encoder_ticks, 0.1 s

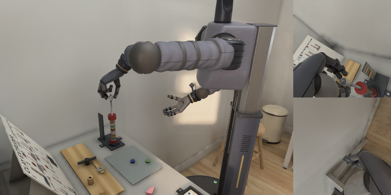R joints -59 19 -12 127 -69 -15 -124, 272 -201 96, 94 32 11, 20 -25 -95, 96, tips 15 -12 123, 21 106 124, 4 106 125, -13 107 122, -28 104 102. L joints 94 37 -101 116 52 -83 94, 532 116 264, 0 0 -100, -98 -18 0, 23, tips 15 -28 124, 24 -65 126, 6 -66 125, -10 -40 66, -22 -39 59. Torso joints 728. Base. Camera 279 1027 638, 9 -92 -38, -100 -10 0
1371,2267,1914,3497,1261,1878,636,96,15,-12,123,21,106,124,4,106,125,-13,107,122,-28,104,102,3123,2467,903,3365,2642,1108,3122,23,15,-28,124,24,-65,126,6,-66,125,-10,-40,66,-22,-39,59,728,0,0,2048

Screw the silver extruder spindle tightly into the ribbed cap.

1371,2267,1914,3497,1261,1878,636,96,15,-12,123,21,106,124,4,106,125,-13,107,122,-28,104,102,3123,2467,903,3365,2642,1108,3122,16,15,-32,124,24,-59,126,6,-62,125,-10,-40,66,-22,-39,59,728,0,0,2048
